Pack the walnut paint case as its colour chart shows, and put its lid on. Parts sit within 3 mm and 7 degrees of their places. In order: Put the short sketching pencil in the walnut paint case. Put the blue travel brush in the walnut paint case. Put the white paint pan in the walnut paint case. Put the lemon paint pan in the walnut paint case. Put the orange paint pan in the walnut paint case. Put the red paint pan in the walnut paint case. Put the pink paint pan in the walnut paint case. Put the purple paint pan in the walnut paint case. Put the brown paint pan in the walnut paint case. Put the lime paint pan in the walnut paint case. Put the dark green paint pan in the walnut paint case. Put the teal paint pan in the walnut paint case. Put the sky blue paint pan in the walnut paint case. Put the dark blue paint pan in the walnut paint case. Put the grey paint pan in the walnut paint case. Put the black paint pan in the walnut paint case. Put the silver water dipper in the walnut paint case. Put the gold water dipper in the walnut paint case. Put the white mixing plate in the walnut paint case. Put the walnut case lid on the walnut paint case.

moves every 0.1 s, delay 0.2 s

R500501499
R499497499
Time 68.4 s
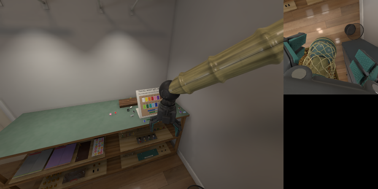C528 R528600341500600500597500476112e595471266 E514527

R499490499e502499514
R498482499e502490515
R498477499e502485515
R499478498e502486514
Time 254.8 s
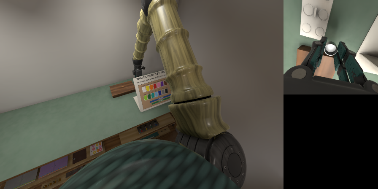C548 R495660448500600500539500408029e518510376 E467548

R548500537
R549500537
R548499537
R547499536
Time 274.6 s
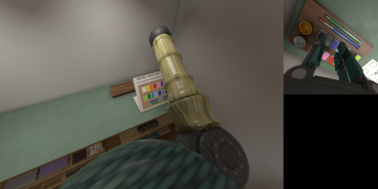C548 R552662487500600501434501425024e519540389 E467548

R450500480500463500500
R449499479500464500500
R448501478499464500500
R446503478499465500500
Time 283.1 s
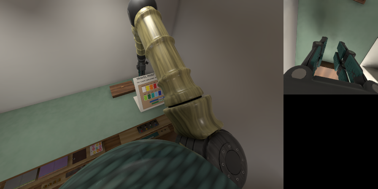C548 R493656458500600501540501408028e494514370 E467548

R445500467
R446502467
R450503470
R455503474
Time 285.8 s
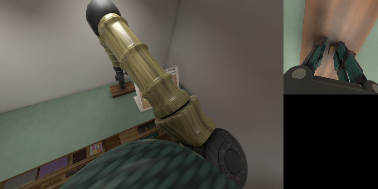C548 R450667433500600500540500408026e467519356 E467548

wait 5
R500499499
hold
hold
hold
R500494500
R501487500
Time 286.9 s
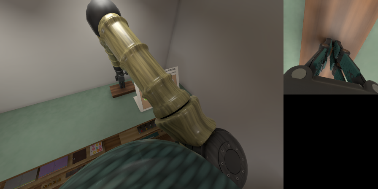C548 R450667433500600500540500408008e467519356 E467548

R510476503
R522469506
R538472512
R552481517
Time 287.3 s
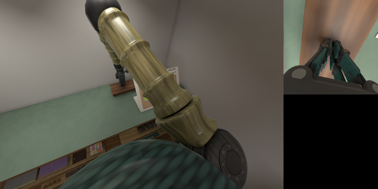C548 R454658434500600500540500408008e471512354 E467548

R558491519
R561496519
R559498518
R560498519
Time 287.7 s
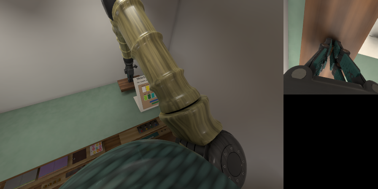C548 R478653442500600500540500408008e486507361 E467548

R559498519
R560499519
R560499518
R561499518500500500500
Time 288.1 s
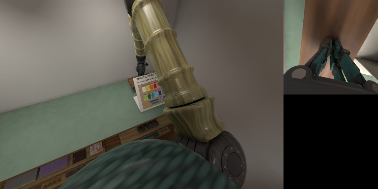C548 R504653450500600500540500408008e502507369 E467548

R559499518
R560500519
R559501519
R558501518
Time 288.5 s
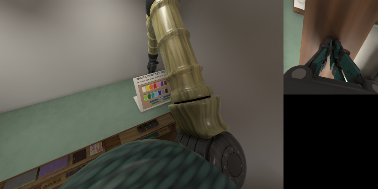C548 R530653458500600500540500409008e520509376 E467548

R552501516
R546502514
R533504510
R521505506
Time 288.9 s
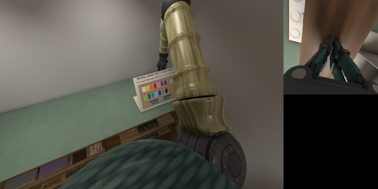C548 R553655466500600499540500408008e535514380 E467548

R510503503
hold
hold
hold
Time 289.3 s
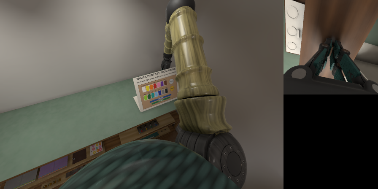C548 R559656468500600500540500408008e539517382 E467548

hold
hold
R499498499
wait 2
R499499499
hold
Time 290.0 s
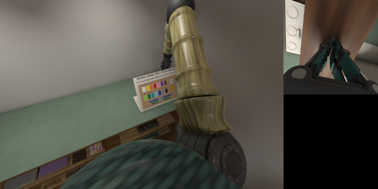C548 R559656468500600500540500408008e538517382 E467548

hold
R498498509
R497499520501500500500
R496500528502500500500
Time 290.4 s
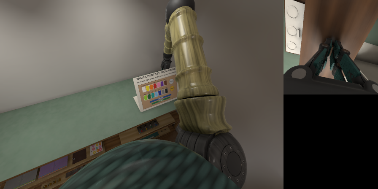C548 R559656469500600500540500408008e538518383 E467548

R495501531503500500500
R495501531503500499500
R495502528503500499500
R496506521
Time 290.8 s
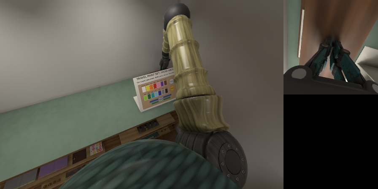C548 R557657482501600502540502408008e537527386 E467548

R498509511502500500500
R499507504
hold
hold
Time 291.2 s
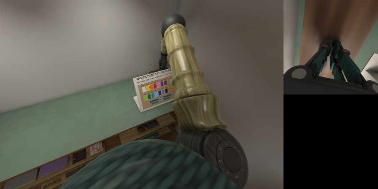C548 R556661488501600505540504409008e537533389 E467548

hold
hold
R500500499
R500501499
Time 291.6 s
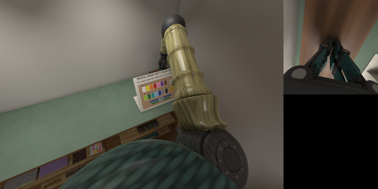C548 R556661488501600505540504409008e537533389 E467548

R500502500
R500501502
R501500502
R501499502
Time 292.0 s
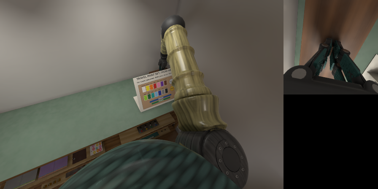C548 R556662488501600505540504409008e537535389 E467548

R500500501499500500500
R500501501498500500500
R500503501497500500500
R500504500
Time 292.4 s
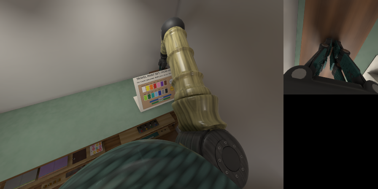C548 R556663489501600503540502408008e537537390 E467548

R500504499499500500500
R499502498
hold
hold
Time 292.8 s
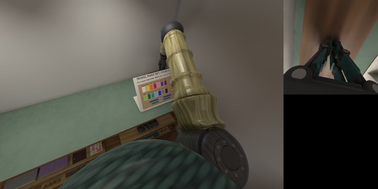C548 R556665489501600500540500408008e537540391 E467548

hold
R500500499500500500514
hold
hold
hold
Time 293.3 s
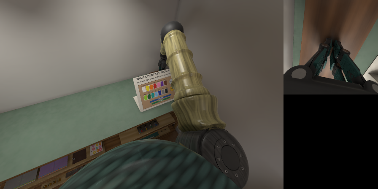C548 R556665489500600500540500408019e538540391 E467548

R500496500
R500490500
R499481499500500500538
R499471498
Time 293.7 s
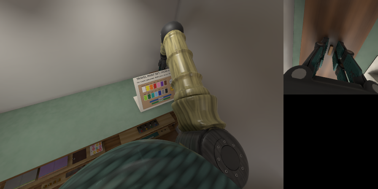C548 R557664489500600500540500408022e538539391 E467548

R499461495
R498453491
R498452483
R498456475
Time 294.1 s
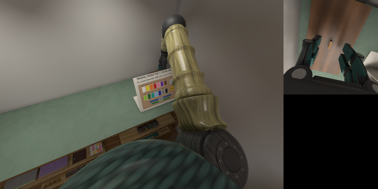C548 R556651488500600501540500408060e537527386 E467548

R498466470
R497477468499500500500
R498488471
R498495478
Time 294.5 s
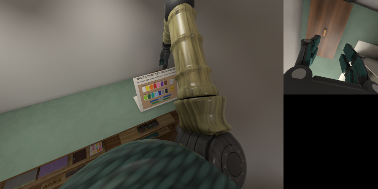C548 R556634478500600501540501408060e536509378 E467548

R498499486
hold
hold
hold
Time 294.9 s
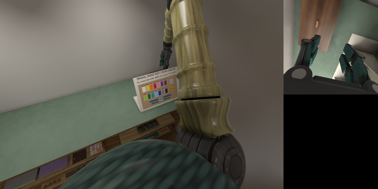C548 R555632469500600501540500408060e535503374 E467548

hold
hold
hold
R500499499
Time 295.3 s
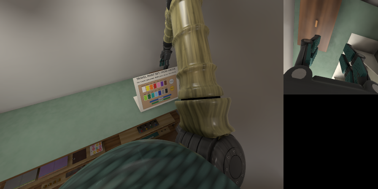C548 R555633470500600500540500408060e535504374 E467548

hold
hold
hold
hold
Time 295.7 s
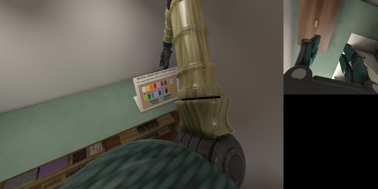C548 R555633469500600500540500408060e535504374 E467548

hold
hold
hold
hold
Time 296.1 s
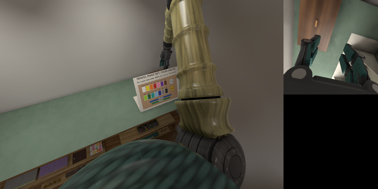C548 R555632469500600500540500408060e535504374 E467548

done
